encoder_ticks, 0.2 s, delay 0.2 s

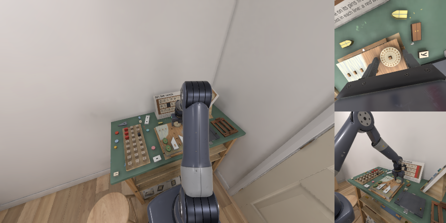R joints 19 47 81 4 41 -16, 569 -168 41, 19 -2 -98, -10 -99 0, 70. Torso joints 517. Base. Camera 21 123 702, 71 -26 -65, -35 -94 0
2268,2585,2969,2092,2513,1866,70,517,0,0,2048

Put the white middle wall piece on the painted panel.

2267,2573,2968,2090,2526,1868,71,517,0,0,2048
